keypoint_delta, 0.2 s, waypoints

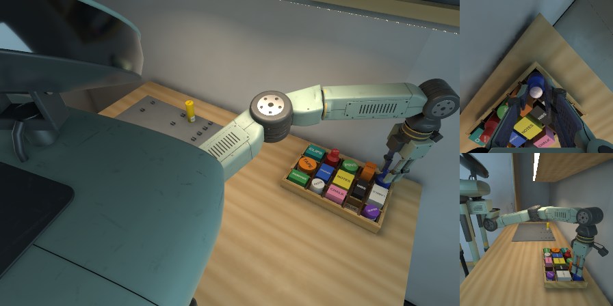R 454 590 503, 0 100 0, 18 0 -98, 28. Base. Camera 677, 0 71 70, 100 0 0

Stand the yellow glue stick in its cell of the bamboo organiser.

R497479501501500496499500505 B500500500
